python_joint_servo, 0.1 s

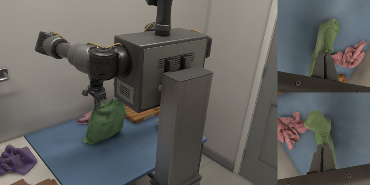R joints 90 9 -112 112 -66 -16 96, 439 -54 1055, 13 10 -99, -99 -7 -14, 2. L joints 91 15 -115 120 -65 -20 106, 426 103 1054, 14 -8 -99, 99 9 14, 2. Torso joints 947. Base. Camera -766 727 1755, 72 -55 -41, -59 -81 4
right.servo_j([1.572, 0.165, -1.951, 1.960, -1.146, -0.286, 1.677])
right.gripper.move(0.002)
left.servo_j([1.596, 0.268, -2.009, 2.094, -1.130, -0.346, 1.853])
left.gripper.move(0.002)
torso.move(0.947)
base.move(0.000, 0.000, 0.000)

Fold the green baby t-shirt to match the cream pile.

right.servo_j([1.500, 0.149, -1.985, 2.010, -1.145, -0.369, 1.719])
right.gripper.move(0.001)
left.servo_j([1.519, 0.235, -2.042, 2.130, -1.133, -0.432, 1.902])
left.gripper.move(0.001)
